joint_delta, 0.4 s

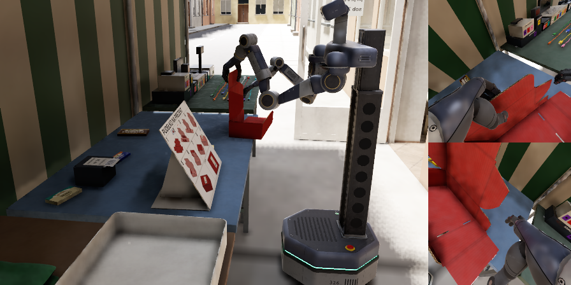R joints 81 52 -59 120 66 -93 10, 408 -288 918, -3 14 -99, 98 20 0, 96, tips 15 -36 107, 21 130 107, 4 130 108, -13 131 104, -31 125 83. L joints -15 72 -10 79 23 -113 23, 533 -45 1069, -14 -23 -96, -93 35 5, 25, tips 15 -27 124, 21 -66 125, 4 -66 125, -12 -65 122, -27 -69 109. Torso joints 492. Base. Camera 412 1985 1398, 11 -94 -31, -99 -11 -1

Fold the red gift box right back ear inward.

R542412420492417546439500t500500500i500500501m500499501r500500500l500500500 L500491499504498505499488t500494500i500506500m500506500r500508500l500508500 B500500500
